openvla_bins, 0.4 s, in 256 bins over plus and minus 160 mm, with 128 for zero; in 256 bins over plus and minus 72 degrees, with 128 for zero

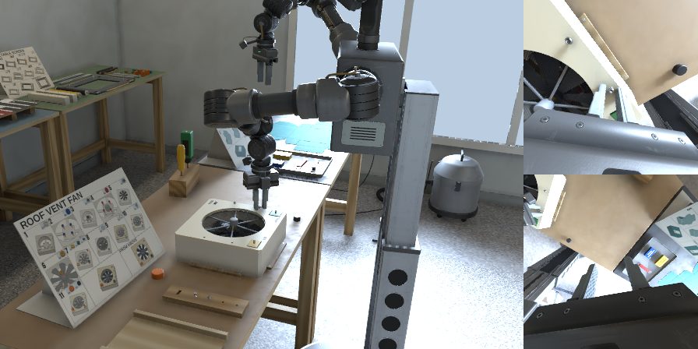R 9 -351 1990, -3 93 38, -48 -34 81, 48. L -5 104 1798, -3 93 37, 93 -11 35, 19. Base. Camera 878, 3 -93 -38

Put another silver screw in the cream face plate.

128 128 128 128 128 128 111 127 123 122 128 128 128 46 128 128 128
